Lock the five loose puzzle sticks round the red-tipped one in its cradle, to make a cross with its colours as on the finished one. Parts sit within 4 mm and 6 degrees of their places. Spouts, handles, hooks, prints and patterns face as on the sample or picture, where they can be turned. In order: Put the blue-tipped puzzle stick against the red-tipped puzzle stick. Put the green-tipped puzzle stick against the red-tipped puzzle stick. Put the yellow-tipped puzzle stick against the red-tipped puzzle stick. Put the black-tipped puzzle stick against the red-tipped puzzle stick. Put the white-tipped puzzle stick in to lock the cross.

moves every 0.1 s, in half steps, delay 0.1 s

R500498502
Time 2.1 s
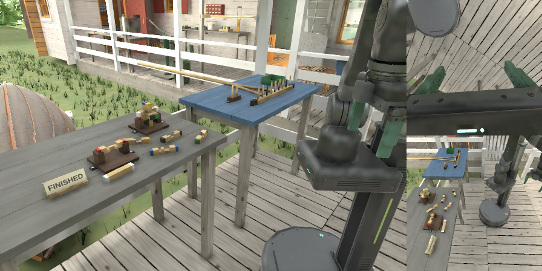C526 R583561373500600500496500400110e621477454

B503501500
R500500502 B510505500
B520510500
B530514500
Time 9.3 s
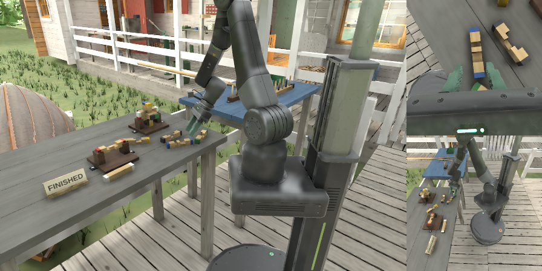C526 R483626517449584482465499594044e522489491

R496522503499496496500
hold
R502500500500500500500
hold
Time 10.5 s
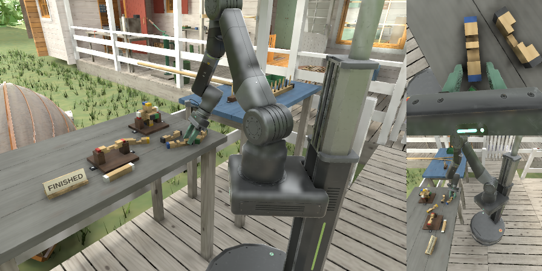C526 R480637518451585480462500592044e516497501

hold
hold
R502498500500500500460
R500500500500500500460
R500500500500500500460
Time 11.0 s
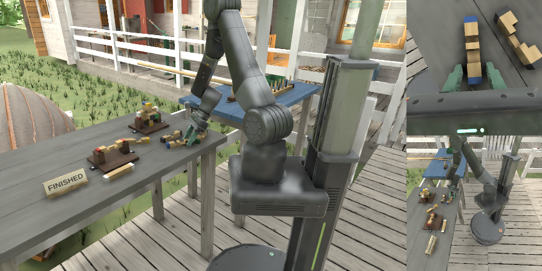C526 R479638517451585480462500592044e514498502

hold
R502498500500500500473
hold
hold
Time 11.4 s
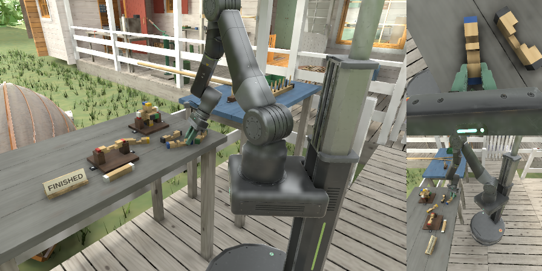C526 R479637517451585480462500592023e514498502

R502500502
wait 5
R500466500503498506500
R494430499506496511500
R486408499508484509500
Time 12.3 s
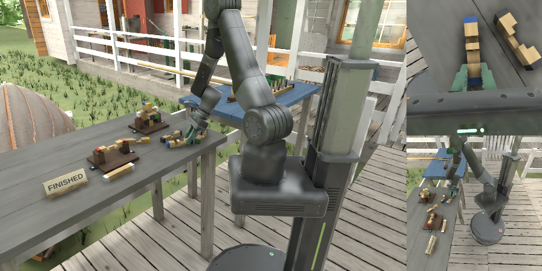C526 R479635517450584480461499592023e516496500

R471402499509468502500
R458410502509454492500
R449422501507446482500
R447436500509446472500
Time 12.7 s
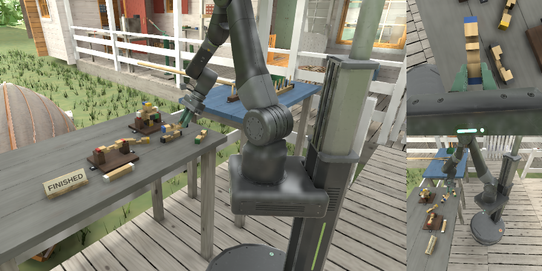C526 R473614517454585475442493581023e520486484

R449448497514450465500
R448454493519456462500
R446458492528460462500
R445462490536462465500
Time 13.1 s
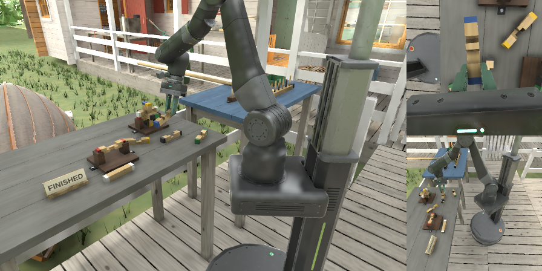C526 R461602517488596473415505553023e512486476

R445466488543466470500
R446470484549470477500
R446472482552470486500
R448476481554466496500
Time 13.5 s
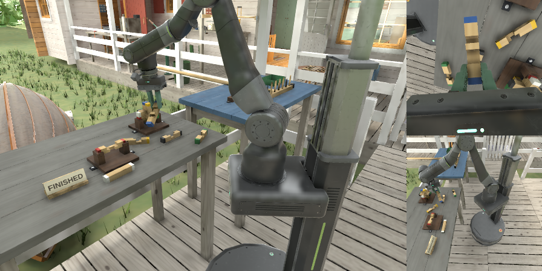C526 R448594513515599505406513532023e503487465

R448478481554464504500
R445482480549462511500
R443486478546458516500
R441492478542454519500
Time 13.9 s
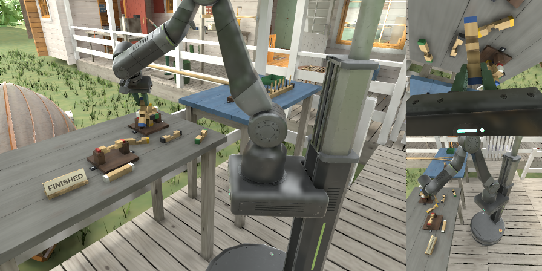C526 R435589509506588547400502509023e502486454

R436496475536450520500
R428502475532446518500
R422508472530446517500
R419522470527446513500
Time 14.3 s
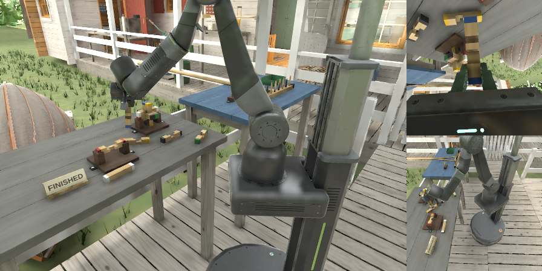C526 R420588502473569567405491471023e502486450

R421534468523446512500
R431554468520450507500
R445576468516458501500
R469580473511472496500
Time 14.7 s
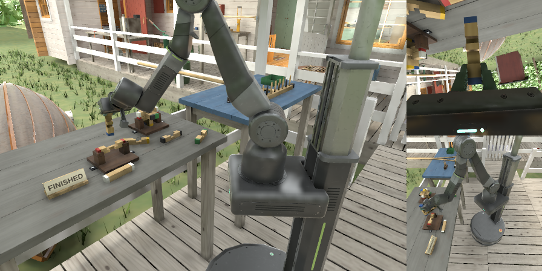C526 R403595494442554561424493435023e492491455

R495570483507486493500
R507542493
R506516499
R503502504
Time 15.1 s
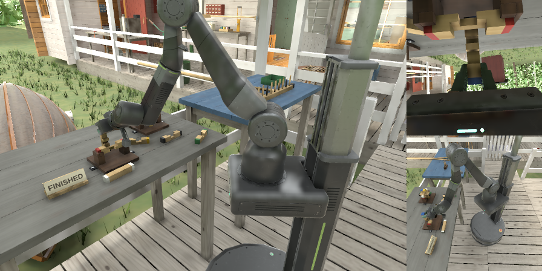C526 R399610488436552556434499425023e482500458

hold
hold
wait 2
R503498504
hold
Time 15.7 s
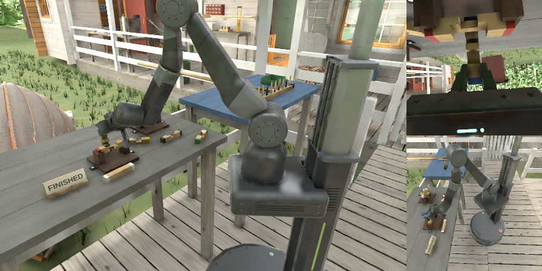C526 R399610489436553556434499425023e481500458

R503498504
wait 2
R506506499
R509512496
R511514494502502498500
